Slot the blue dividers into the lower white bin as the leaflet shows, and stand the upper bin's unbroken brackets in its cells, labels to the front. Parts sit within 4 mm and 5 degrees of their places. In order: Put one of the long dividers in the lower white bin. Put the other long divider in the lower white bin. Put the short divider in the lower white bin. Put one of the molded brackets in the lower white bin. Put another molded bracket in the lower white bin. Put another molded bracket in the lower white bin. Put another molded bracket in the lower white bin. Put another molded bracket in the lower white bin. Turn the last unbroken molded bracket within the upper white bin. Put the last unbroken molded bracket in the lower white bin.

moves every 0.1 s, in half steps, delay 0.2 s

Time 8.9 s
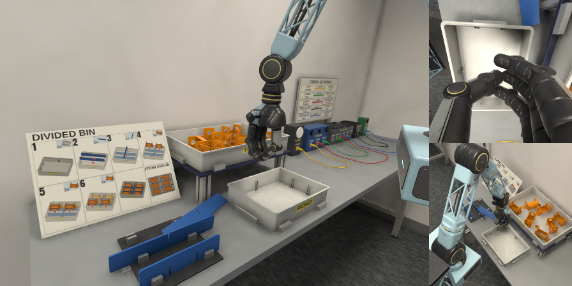C516 R544565441496600504439494579000t500491673i530501676m500510679r470501675e591393408

R499498498r500503501
R494492496500498500500t500492502i500509502m500507501r500510502
R483484492500496500500t500478502i500518502m500518501r500519502
R456482479499492498500t500470501i500532501m500523500r500532501
R428484468499486498500t500475500m500525499
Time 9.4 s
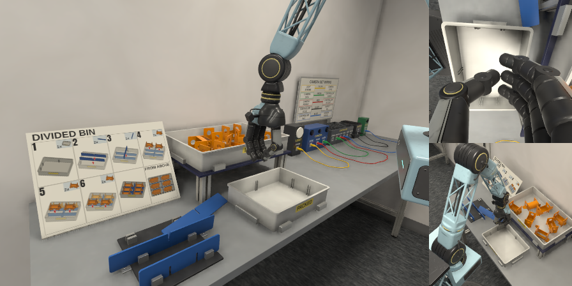C516 R541562439496600504438494578020t500477676i530516679m500520679r470517679e592393407

R402492455499482498500i500519499r500518499
R389498447497480497500
R383502443497478497500
R381504446497478499500
R389510447497478499500t500501500m500499500
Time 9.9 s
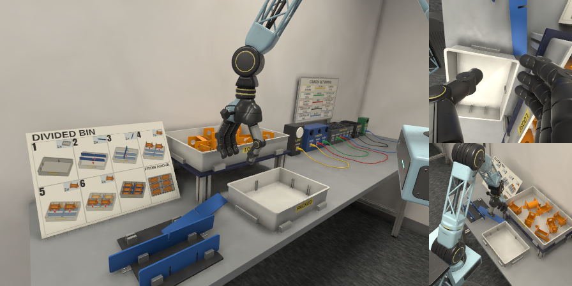C516 R517561428498600502426497567060t500457675i530540678m500540678r470540678e580397403

R400522453497480499500m500499500
R424546465498486501500
R454570478498492501500
R478586490e442554518
R495590498e450552519
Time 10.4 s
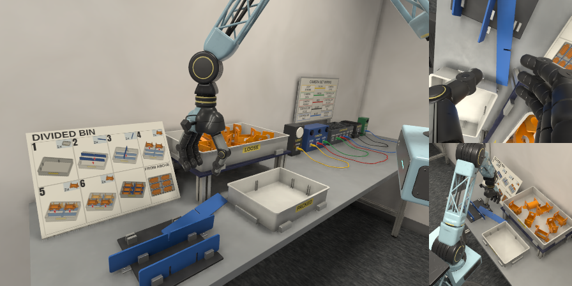C516 R493573416500600500416500555059t500458676i530540678m500540678r470540678e562410403

R501582502e456546514
R503568503501500502500e463540511
R503544501
R502522499501500502500
hold
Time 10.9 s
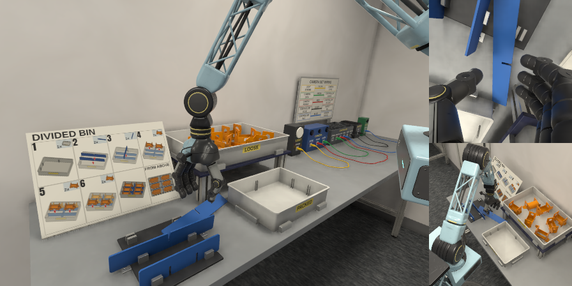C516 R493591416500600500416500555059t500458676i530540678m500540678r470540678e551422406

hold
hold
R500502500
R500506500
R501516502
R502524504
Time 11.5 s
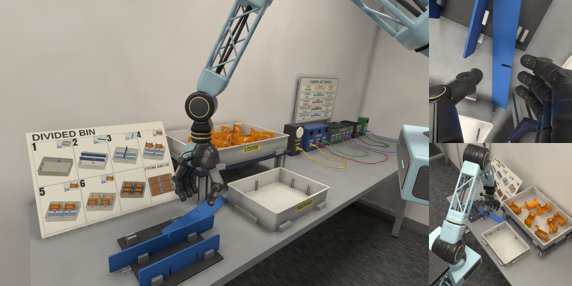C516 R493591416499600500416499555059t500458676i530540678m500540678r470540678e550423406

R501534506
R501540506
R503540507
R502540506
R502534506
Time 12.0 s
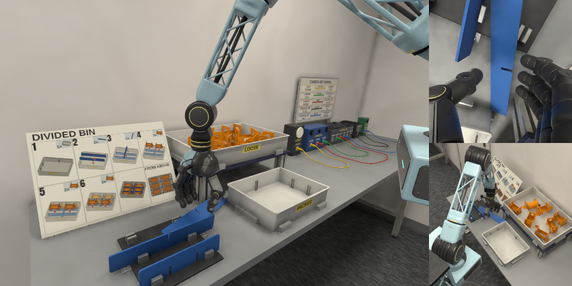C516 R493600417500600500416500555059t500458676i530540678m500540678r470540678e545429408

R502530504
R502518504
R501508502
hold
hold
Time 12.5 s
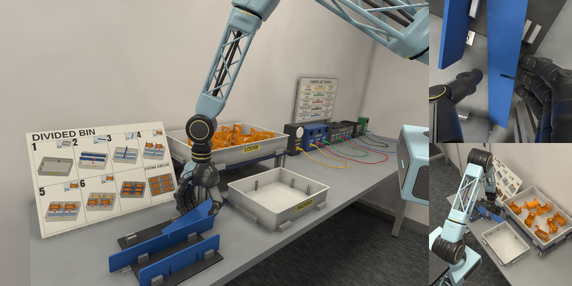C516 R493607418499600500416500555059t500458676i530540678m500540678r470540678e542434409

Rt500501500i500499500m500498500r500498500
Rt500505500i500495500m500494500r500495500
Rt500508500i500492500m500491500r500492500
Rt500511500i500489500m500489500r500490500
Rt500512500i500488500m500489500r500489500
R500500500t500511500i500488500m500489500r500488500
Rt500511500i500489500m500494500r500489500
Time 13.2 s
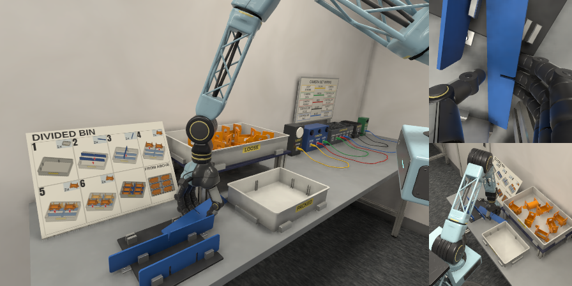C516 R493607418499600500416499555041t500466676i530531678m500530678r470531678e542434409

Rt500505500i500495500m500494500r500495500
Rt500505500i500496500m500495500r500495500
Rt500501500i500499500m500499500r500499500
Rt500505499i500497499m500498499r500497499
Rt500508497i500495498m500496498r500495498
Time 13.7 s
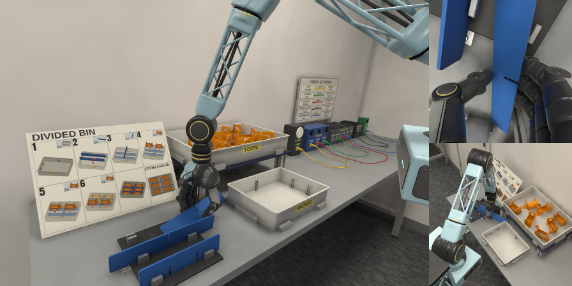C516 R493607418499600500416499555019t500477676i530519678m500519678r470519678e542434409

Rt500510496i500495498m500495498
Rt500507497i500496499r500496499
hold
Ri500498500r500498500
Rt500502500m500499500
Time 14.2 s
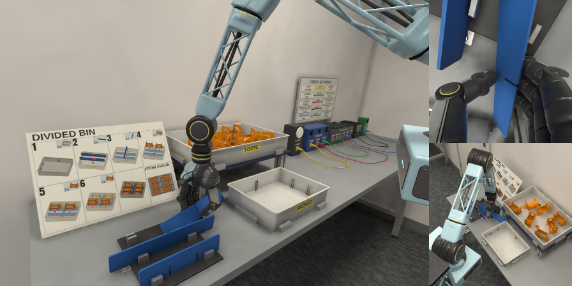C516 R493607418499600500416499555007t500485673i530515676m500515676r470515676e542434409

Rt500501500i500499500
R501498497501500502500i500501500r500501500
R500496496t500499500m500501500
R500490489501502506500m500502500
R500486485499502509500t500498500i500502500r500502500
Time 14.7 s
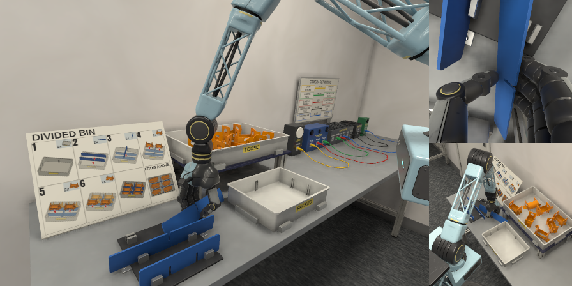C516 R493607418499600500416499555005t500486673i530514677m500514676r470514677e542433409

R501480487501500506500t500498500m500502500
R499478494502500504500t500499500
R500480496
R502482499
R500488500
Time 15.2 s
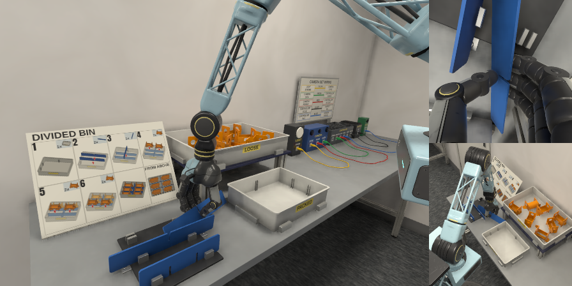C516 R493603415494600501417494556010t500484673i530516677m500517676r470516677e545428406

R500494500
hold
hold
hold
R501500497t500497503i500500501m500500501r500500501
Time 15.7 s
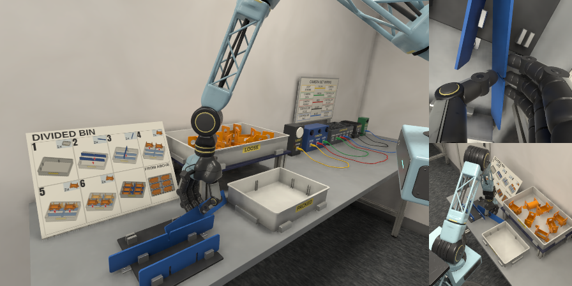C516 R493600415494600501417494556010t500484673i530516677m500517676r470516677e546427406

R501500493t500498503i500498501m500499501r500498501
R505500487i500498501m500498501
R506500482t500502501i500497501m500497501r500496501
R505500485t500504500i500496500m500497500r500496500
R503500492t500504500i500495500m500496500r500495500
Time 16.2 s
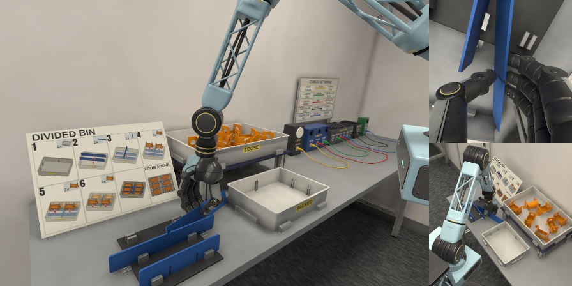C516 R494600412494600501417494556010t500482676i530515678m500516678r470514678e546427404

Rt500504500i500495500m500495500r500495500
Rt500504500i500495500r500495500
Rt500499500i500500499m500496500
Rt500501499i500499499m500501500r500499499
R502500499t500511495i500494497m500496498r500495497
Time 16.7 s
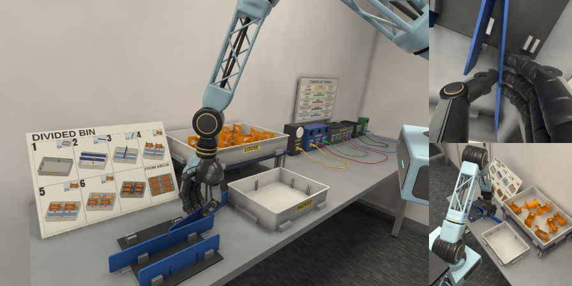C516 R494600411494600501417494556002t500485676i530510678m500510678r470509679e546426403

Rt500521491i500489496m500491496r500491496
Rt500526486i500486494m500487494r500487494
Rt500524487i500486494
hold
Rt500523488
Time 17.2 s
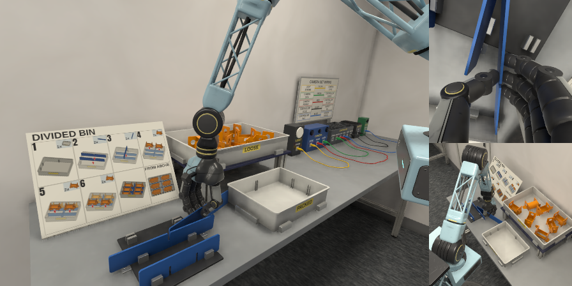C516 R494600411494600501417494556000t500488675i530510678m500509677r470508678e546426403

Rr500487494
R496498500
R493494499
R488482498
R487468499
R489444500
R496424502
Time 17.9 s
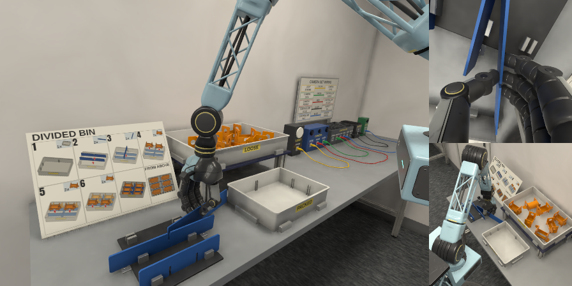C516 R492598411494600501417494556000t500488675i530510678m500509677r470508678e547424403

R504418505500502500500
R515428511
R541454526500506500500
R568476543501510502500
R595492560501514502500
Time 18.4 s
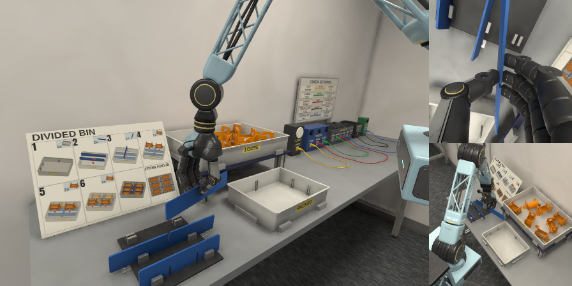C516 R494579413493600501418494557000t500488675i530510678m500509677r470508678e560411402

R610496570501514502500
R616498574501516502500
R619500575500516500500
R619500575500516500500
R618500574501516502500
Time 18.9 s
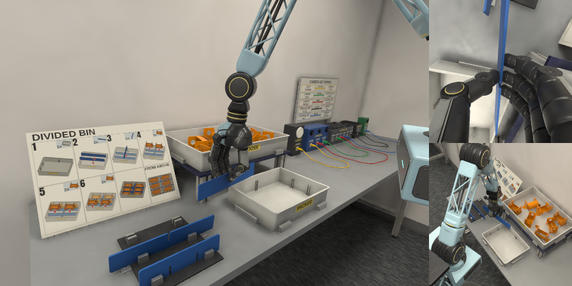C516 R521577430491600503426491567000t500488675i530509678m500509677r470508677e574404412

R613500572503516501500
R604500565503516501500
R578500550503512501500
R553502532502508499500
R524508516
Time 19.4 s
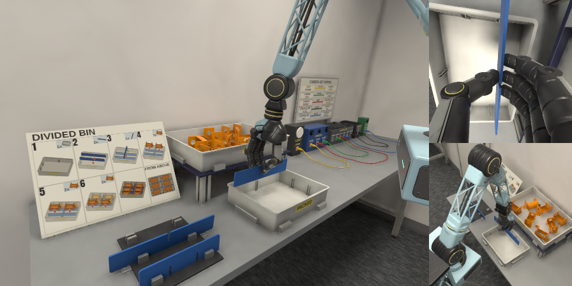C516 R552578451489599506438489577000t500488675i530509678m500509677r470508678e590400424

R506514504
R500510500
hold
hold
R500500500
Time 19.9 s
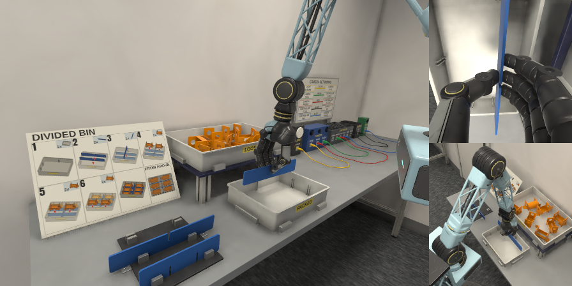C516 R555580453490599507439489578000t500488675i530509678m500509677r470508678e590401426

R500504500
R500508500
R500510500499500503500
R501512502
R503512501500500500500
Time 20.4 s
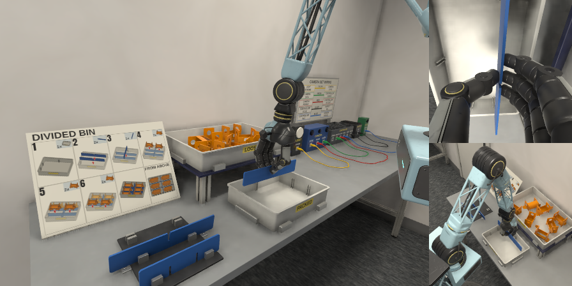C516 R555581453490599507439488578000t500488675i530509678m500509677r470508678e589402427

R499510498
R499510498
R501508502
R503508503
R503508503
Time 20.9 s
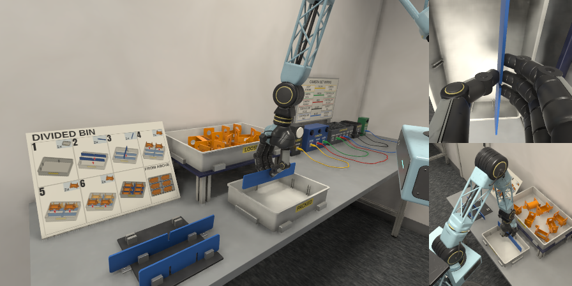C516 R555584453490599506439489578000t500488675i530509678m500509677r470508677e587404429

R503508501
R500506500501500497500
R499506498503500497500
R499508498503500497500
R499510498503500497500
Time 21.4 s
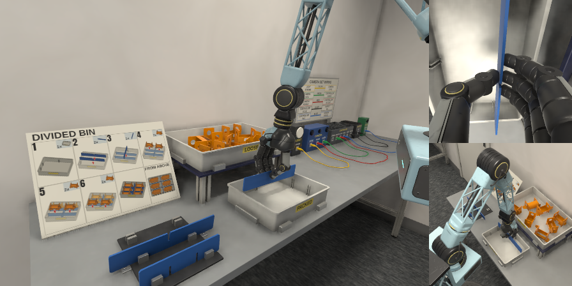C516 R556586453491599507439489578000t500488675i530509678m500509677r470508678e584406429

R497510499
R497510499
R500510500502500499500
R500510500
R499510498
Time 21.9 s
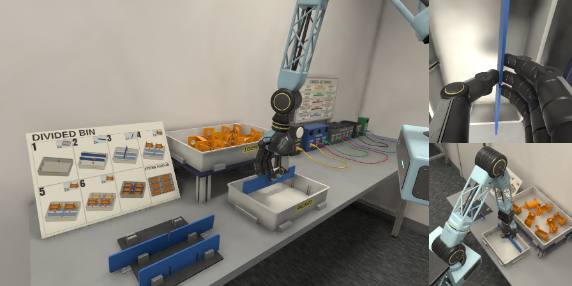C516 R555589453492599509439489578000t500488675i530509678m500509677r470508677e579408428

R501510502
R501508502
R500506500
hold
R500500500
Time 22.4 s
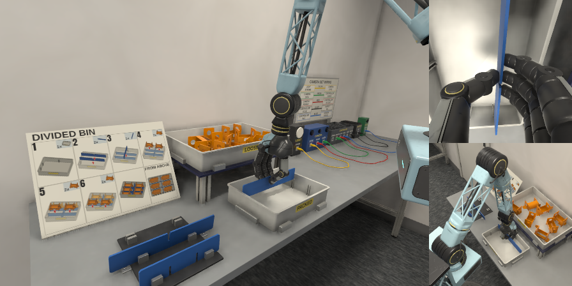C516 R555591453493599509439488578000t500488675i530510678m500509677r470508677e577410428

hold
hold
R500502500
R500504500
R500512500
R500520500
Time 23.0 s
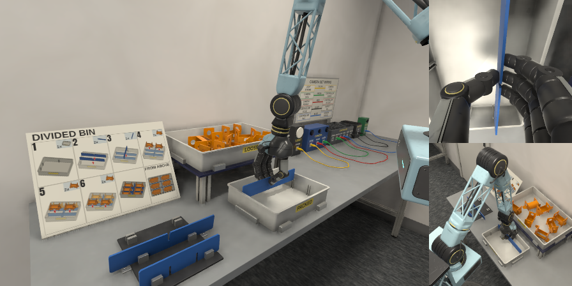C516 R555592453493599509439488578000t500488675i530510678m500509677r470508677e577410429

R500528500
R500530500
R500528500
R500524500
R500516500
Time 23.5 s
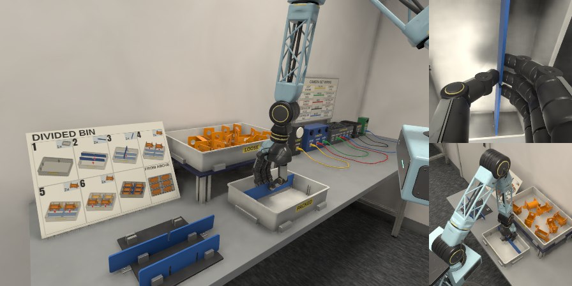C516 R555599453493599509439488578000t500488675i530510678m500509677r470508677e572416432

R500508500
hold
hold
Rt500512495i500493497m500493497r500493497
Rt500501500i500499500m500499500r500499500
Rt500499500i500501500m500501500r500501500
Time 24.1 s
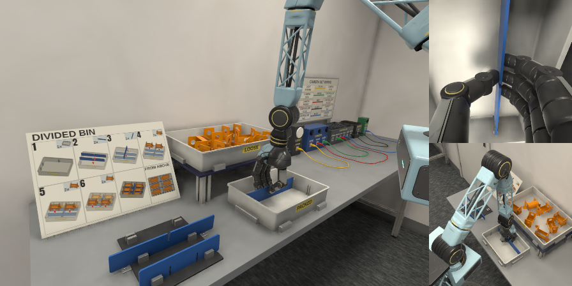C516 R555601453493599509439488578001t500486676i530511678m500510678r470510678e570418433

hold
Rt500500499i500501499m500501499r500501499
Rt500499500i500501500m500501500r500501500
Rt500495500i500505500m500505500r500505500
Rt500489500i500510500m500510500r500511500
R500492500t500486500i500512500m500512500r500513500
R500480500t500487500i500512500m500513500r500513500
R499458498t500491501i500510501m500510501r500510501
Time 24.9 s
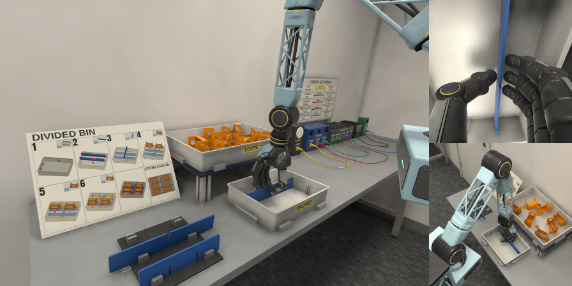C516 R555600453493599509439488578023t500475675i530522678m500521677r470521678e571418433

R494440496
R479440481i500503500
R456452462t500499500
R428474439497502499500e478484438
R408490422e457498436
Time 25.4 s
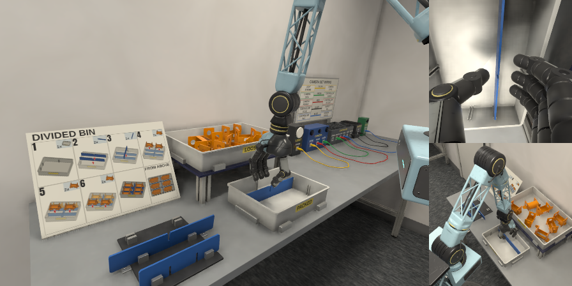C516 R550587449492599509438488578037t500469676i530529678m500529678r470529678e576407422

R400498414498500496500e447508431
R398500413e446510429
R399500410e448514429
R396500409498500501500e452516429
R394500408
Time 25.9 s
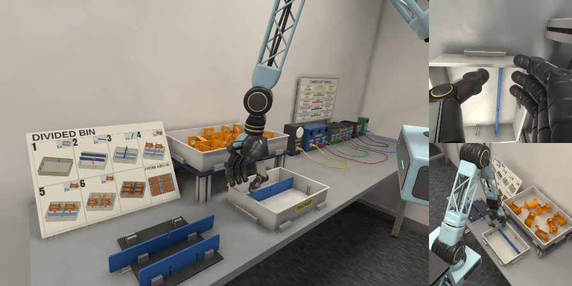C516 R524586426494600508439490579037t500468676i530529678m500529678r470529678e563409403

R396500409497500499500
R396500409
R394500410498500501500
R396500408498500501500
R396500409498500501500
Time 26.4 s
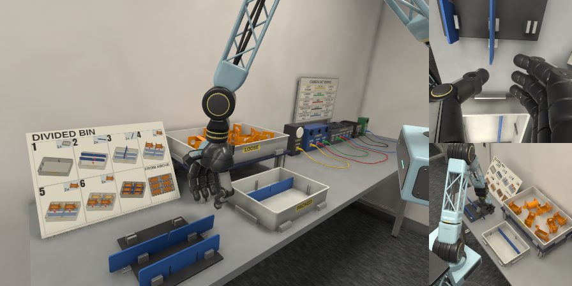C516 R496586401495600506439492579037t500468676i530529678m500529678r470529678e552415385

R406500418
R420500430498500501500
R446498454498500501500
R471500478
R491500493
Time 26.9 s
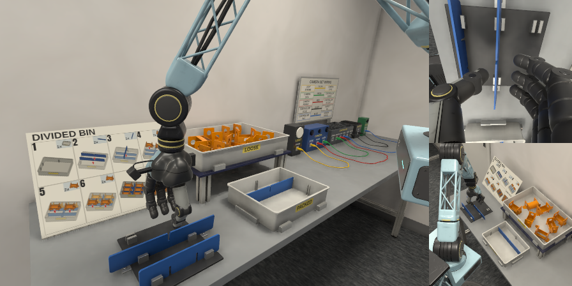C516 R473586380496600505439494579037t500468676i530529678m500529678r470529678e543423372

hold
hold
hold
R494498496
R485498489499500498500
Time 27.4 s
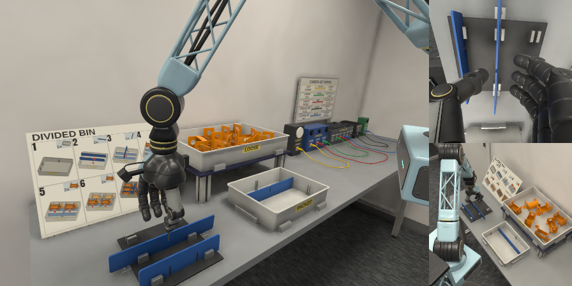C516 R472586379496600504439494579037t500468676i530529678m500529678r470529678e543424372

R468500475497500497500
R446502460497500497500
R424500443494500496500
R413500433494500496500e462552492
R420500439494500496500e464552491
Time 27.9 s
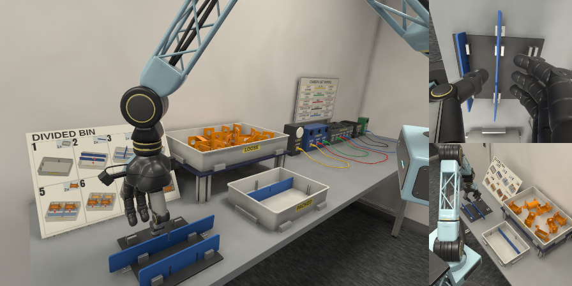C516 R461586370499600502439498579037t500468676i530529678m500529678r470529678e538430370

R436500451495500498500
R458500468496500500500
R479500485
R494500496498500501500
R499498498
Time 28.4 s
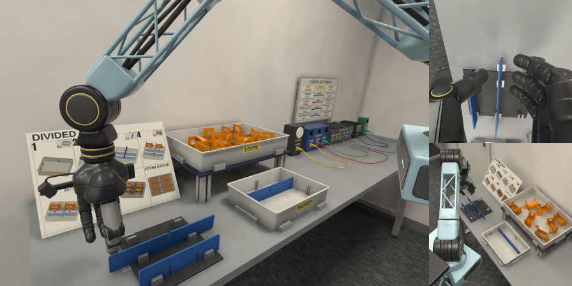C516 R446586359502600498440503580037t500468676i530529678m500529678r470529678e531441367

hold
hold
R507500506
R514502512
R535506526503500503500
R557510543506500504500
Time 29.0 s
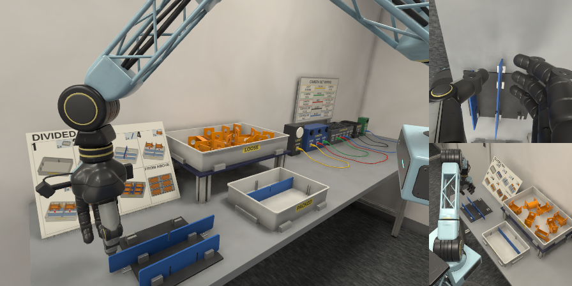C516 R447586359501600497439503580037t500468676i530529678m500529678r470529678e532440368

R575512555506500504500
R584514564506500504500
R580514561506500504500
R568512552505500502500
R544508531503500501500
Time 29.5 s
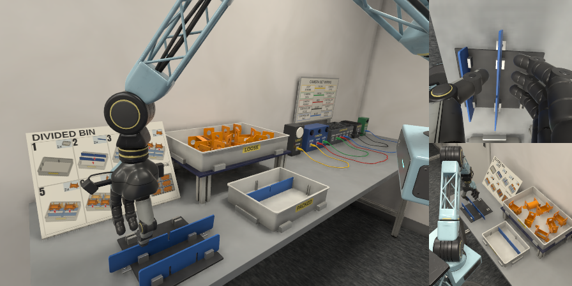C516 R464590373497600502439497579037t500468676i530529678m500529678r470529678e538429371

R522504517
hold
R503500501502500499500
hold
hold
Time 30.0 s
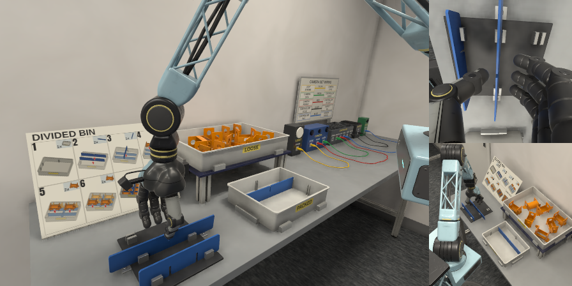C516 R472591379496600504439494579037t500468676i530529678m500529678r470529678e540427373

R501502502t500502500i500499500m500498500r500497500
R500504500t500505500i500495500m500495500r500494500
R500510500t500505500
R500518500t500505500i500495500m500495500r500494500
R501526502t500505500i500495500m500495500r500494500
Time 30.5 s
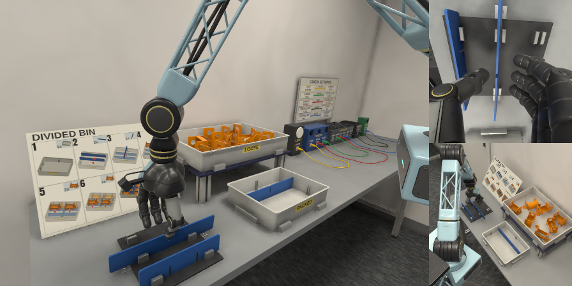C516 R472592379496600504439494579032t500471676i530527678m500526678r470525678e540428372

R500528500t500505500i500495500m500495500r500494500
R502526499t500505500i500495500m500495500r500494500
R500522500t500505500i500495500m500495500r500494500
R500512500t500505500i500495500m500495500r500494500
R501506502t500505500i500495500m500495500r500494500
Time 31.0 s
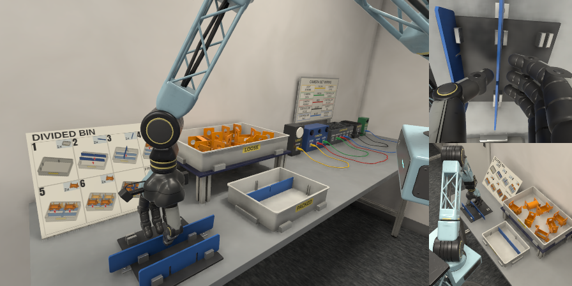C516 R472599379496600505439494579017t500479676i530519678m500518678r470516679e536433372

Rt500505500i500495500m500495500r500494500
Rt500505500i500495500m500495500r500494499
Rt500505500i500495500m500495500
Rt500501500i500495500m500495500r500499500
Rt500499500i500495500m500495500
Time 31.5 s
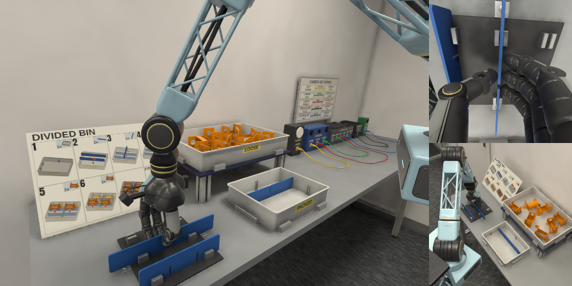C516 R472600379496600505439494579004t500484676i530512678m500512678r470509679e536433372

Rt500510496i500496498m500496498r500494497
Rt500520491i500493496m500492496r500489495
Rt500528485i500490494m500489493r500486493
Rt500525486i500489494m500488494
Rt500525487i500488495m500487494r500485494
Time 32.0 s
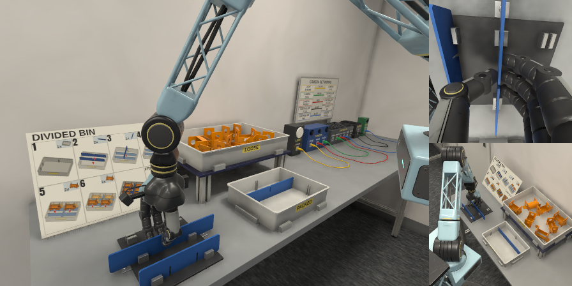C516 R472600379496600505439494579000t500487676i530509678m500509678r470508678e536433372

hold
R500492500
R500482500
R500460500
R503436503
